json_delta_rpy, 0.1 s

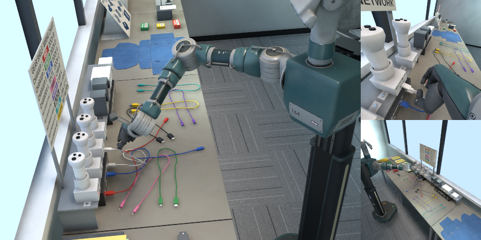R 514 -527 150, 43 -26 -87, -51 -86 0, 6, tips 18 32 106, 18 63 107, 6 43 74, -10 40 66, -21 39 59. Base. Camera 1038 721 1168, -45 -69 -57, -82 58 -5

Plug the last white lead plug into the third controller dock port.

{"arm": {"position": {"x": 4.8, "y": -0.9, "z": -4.9}}}
